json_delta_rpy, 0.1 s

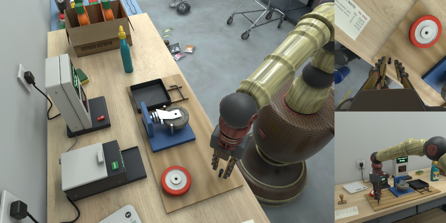R 636 245 74, -1 2 -100, 65 -76 -2, 26. Camera 890 508 754, -19 -61 -77, -94 33 -3

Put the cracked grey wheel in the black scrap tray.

{}
